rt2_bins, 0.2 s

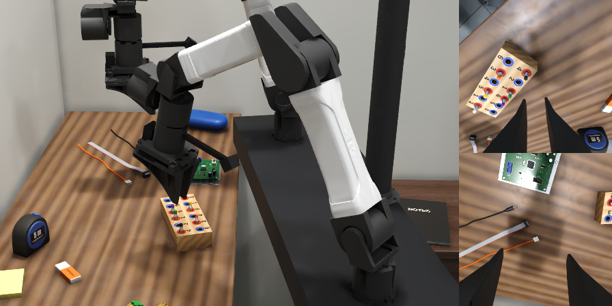R 359 -319 188, 1 1 -100, 1 100 1, 75. L 327 -6 124, 17 -19 -97, 65 76 -3, 22. Camera 421 1232 784, -13 -90 -42, -99 15 0

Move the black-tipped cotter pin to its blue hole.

0 128 128 128 128 128 128 0 127 124 126 122 120 106 180
